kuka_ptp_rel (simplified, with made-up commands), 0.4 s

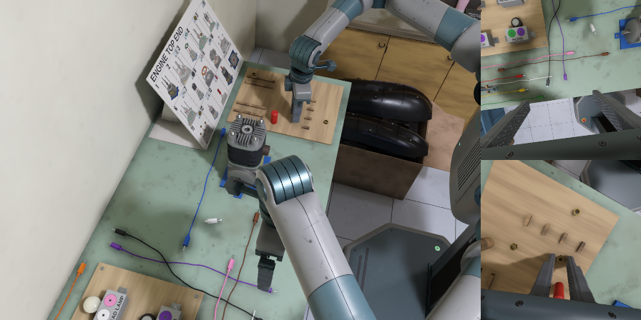R joints 88 43 -96 111 -94 84 -131, 564 -208 852, 0 0 -100, -33 94 0, 24. L joints 116 63 -91 111 -71 105 -129, 505 375 1101, 0 0 -100, 1 -100 0, 128. Torso joints 649. Base. Camera 466 737 1924, 16 -55 -82, -96 -29 0

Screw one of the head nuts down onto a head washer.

R: PTP_REL {A1 -1.15, A2 -0.22, A3 -0.37, A4 -0.44, A5 -1.11, A6 -0.75, A7 -0.08}
R: GRIP(19.4)
L: PTP_REL {A1 0.09, A2 0.04, A3 -0.25, A4 0.08, A5 -0.03, A6 -0.18, A7 -0.02}
SET_torso({t1 1.0})
